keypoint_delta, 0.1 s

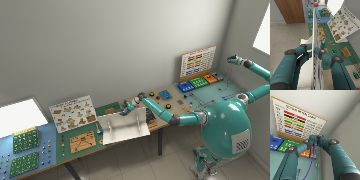R 896 1021 1568, -25 28 92, 83 -42 36, 0, tips 0 -8 144, 12 -6 140, -12 10 146. L -206 1089 968, -78 62 -11, -15 -2 99, 0, tips 0 6 144, 12 -11 145, -12 -5 146. Base. Camera 2305, -6 66 75, 100 8 0

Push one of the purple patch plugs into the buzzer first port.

R518525484509530490501522493t500525486i500491494m500467479 L500499501501501499501501499t500474484i500517492m500530480 B500500500
